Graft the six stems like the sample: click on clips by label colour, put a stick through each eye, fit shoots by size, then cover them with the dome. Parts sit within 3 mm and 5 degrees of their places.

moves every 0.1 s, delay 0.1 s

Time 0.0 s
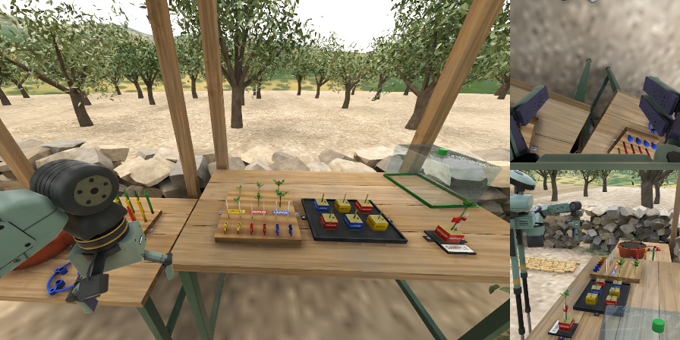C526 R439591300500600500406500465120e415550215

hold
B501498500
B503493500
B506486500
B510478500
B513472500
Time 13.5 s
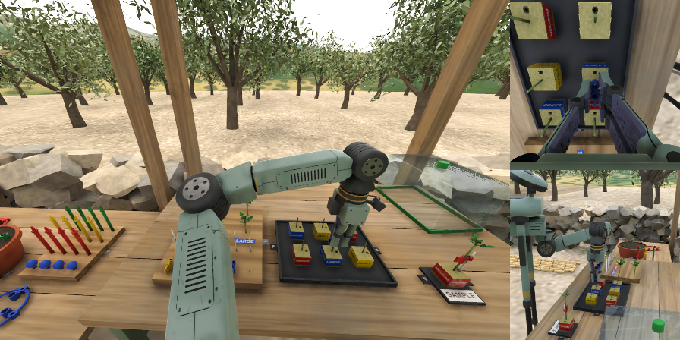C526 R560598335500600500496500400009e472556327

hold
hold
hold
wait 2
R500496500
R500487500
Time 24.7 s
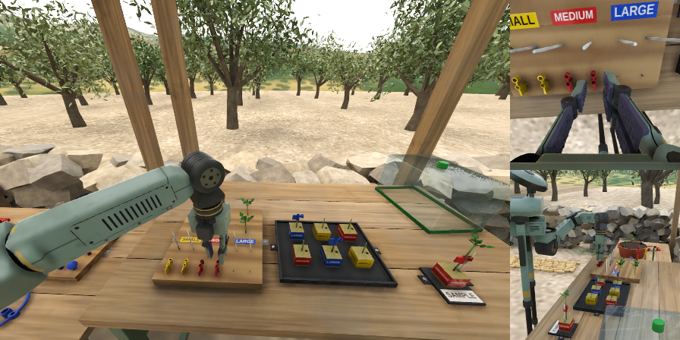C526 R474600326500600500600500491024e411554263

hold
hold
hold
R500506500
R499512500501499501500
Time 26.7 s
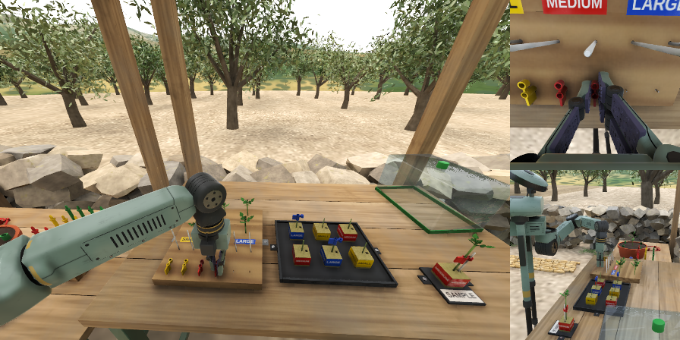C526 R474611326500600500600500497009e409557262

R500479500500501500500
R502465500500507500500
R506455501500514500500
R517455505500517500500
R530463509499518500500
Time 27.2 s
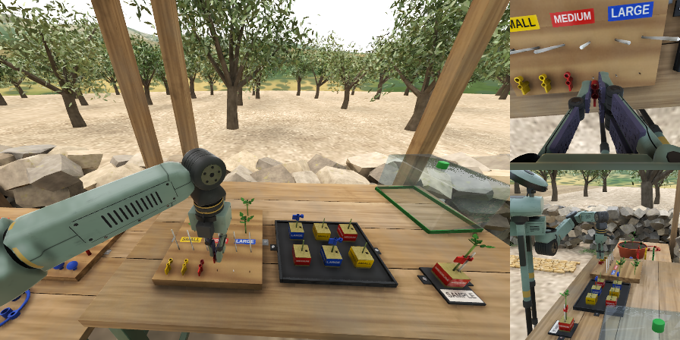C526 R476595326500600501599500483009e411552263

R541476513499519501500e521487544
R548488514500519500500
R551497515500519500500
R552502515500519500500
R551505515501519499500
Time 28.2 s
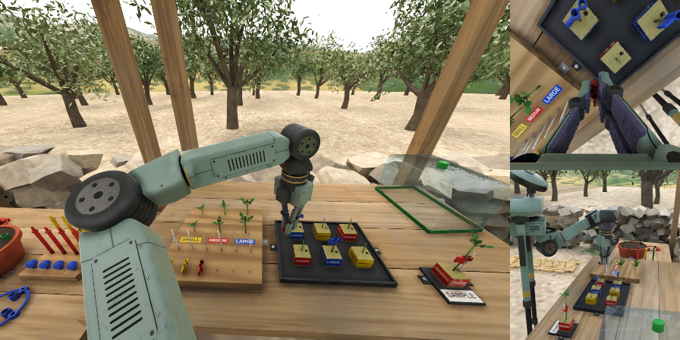C526 R527589341500600499563500423009e443544307

R551505516501519500500
R551505516500519499500
R549506515500518499500
R550506515501518499500
R550506515501519499500
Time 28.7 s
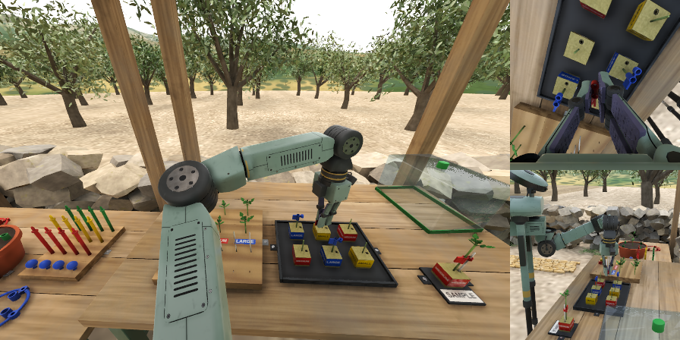C526 R555591349499600499533499406009e468547322

R551506516501519500500
R548506515501518500500
R542505513501516499500
R532504510501512499500
R521502508501508499500
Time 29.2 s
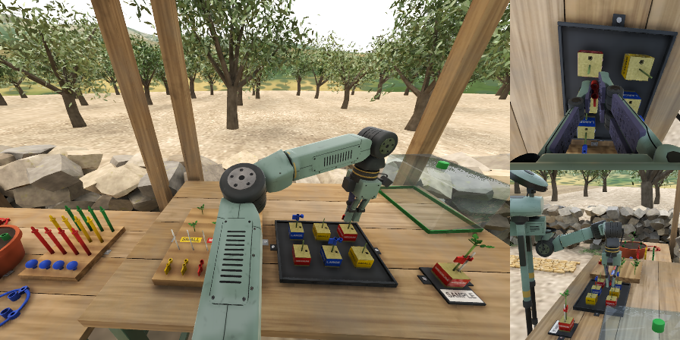C526 R580594356499600500501500400009e495551328

R510501505
R502501502
R499501500500500500500
hold
R500500500
hold
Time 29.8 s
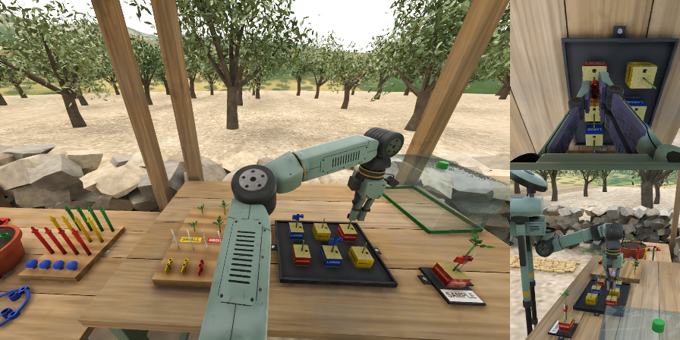C526 R584594358500600500496500400009e500552328

hold
R500502501
R499504501
R499505501
R500504500
R500505500
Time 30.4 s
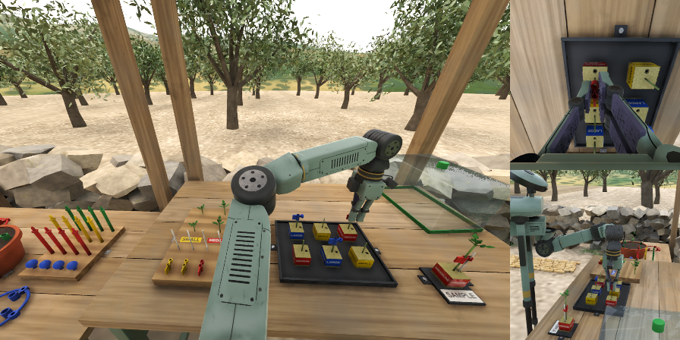C526 R583596358500600500496500400009e500553328

R500505500
R500505500
R500505500
R500506500
R500508500
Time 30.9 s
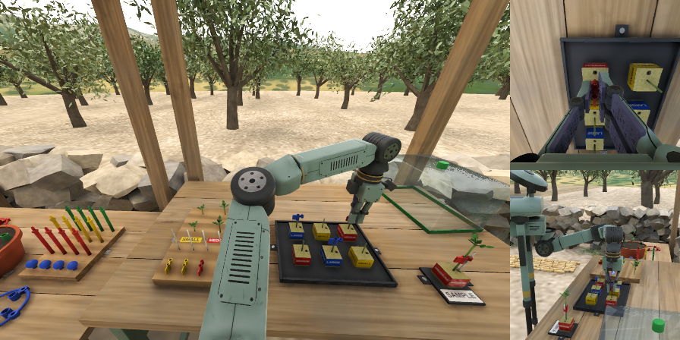C526 R584598358500600501496501400009e500554329

hold
R500501500
hold
hold
hold
hold
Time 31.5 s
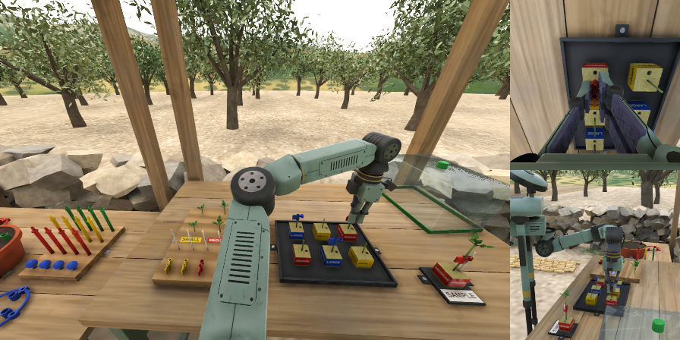C526 R583598358500600500496500400009e500554328

hold
R500501500500500500514
hold
R500500500
hold
hold
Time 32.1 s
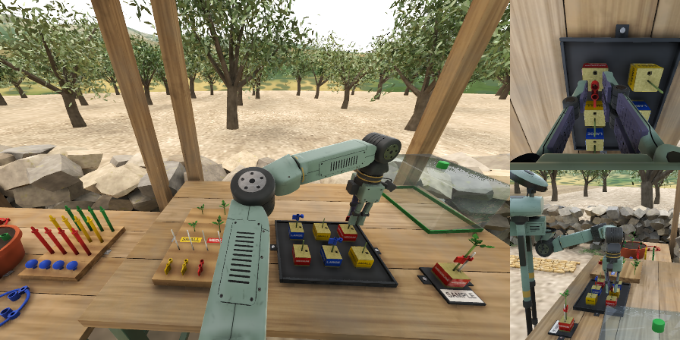C526 R583598358500600500496500400023e500554328

hold
R500498500
R500490500
R499481499500499500500
R491472497500494500500
R480470495500489500500
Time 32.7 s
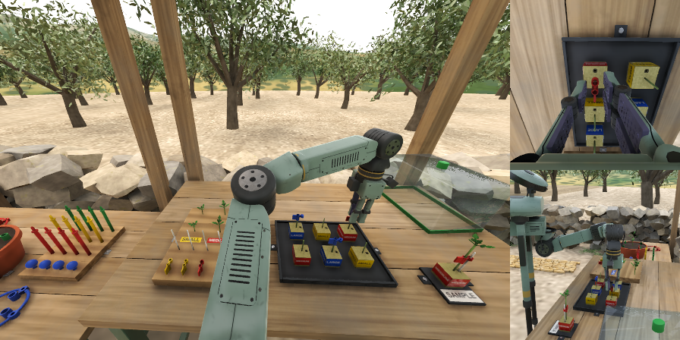C526 R583594358500600500496500400023e500552328

R466479492500486500500
R454490488500483500500
R449498487499483500500
R449500487499483500500
R450500487499483500500
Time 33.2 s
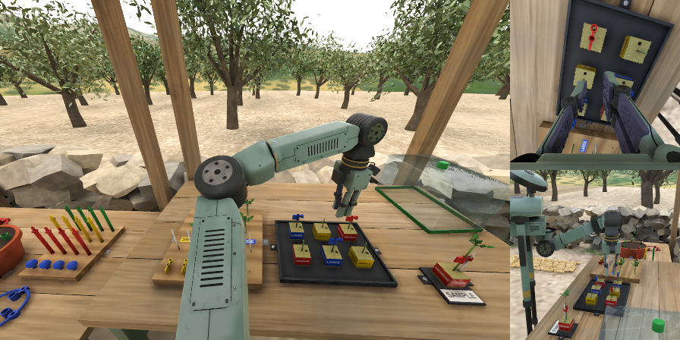C526 R564585353500600501523501403023e481545324

R449500486499483501500
R449501487499483501500
R449501487499483500500
R448501487499483500500
R449501486499483500500
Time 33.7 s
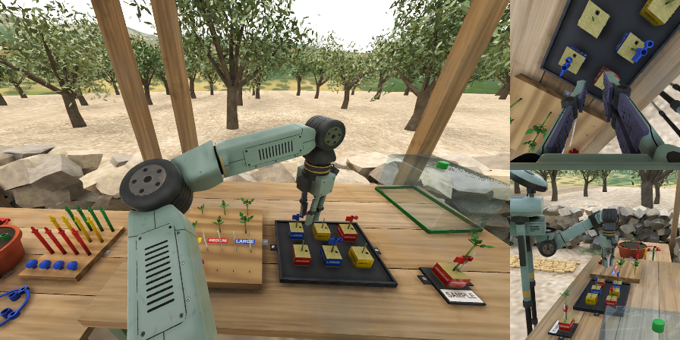C526 R537585346500600501552501415023e454543313

R449501487499483501500
R449501487499483501500
R449500487500483500500
R449500487500483500500
R450501487499483501500e469507463
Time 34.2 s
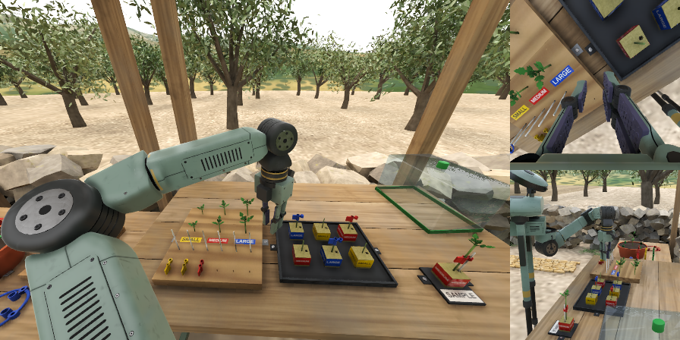C526 R509585339500600501576500436023e432543295

R449501487499483501500
R450502487499484500500
R450503487499484500500
R451508487500483500500
R454515488500483501500
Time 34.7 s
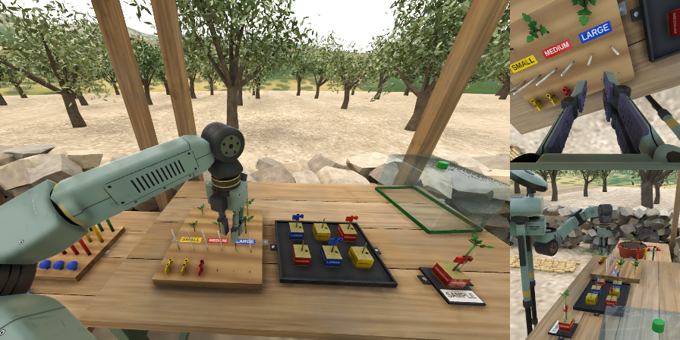C526 R482586332501600500593500462023e416548273

R460526490500483501500
R469533493500484501500
R482532495499488500500
R493524498499492500500
R498513499500495501500
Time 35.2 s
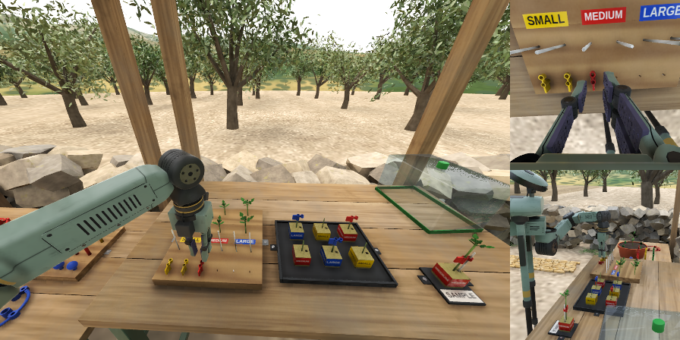C526 R463599327500600500600500491023e409555256

R500504500
R500500500500500500500
hold
hold
hold
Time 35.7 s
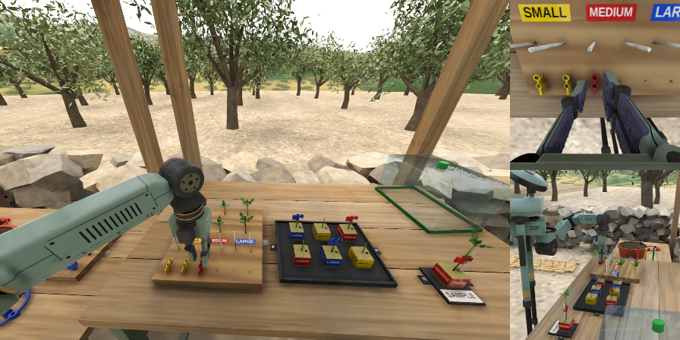C526 R462603326500600500600500495023e409556255

R500506499
R500513499
R500517499
R500517500
R500513500
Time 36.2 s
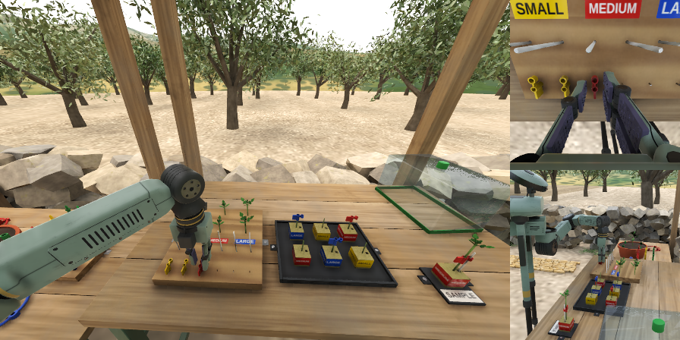C526 R462607326500600500600500495023e408558255

R500509500500500500477
hold
hold
hold
hold
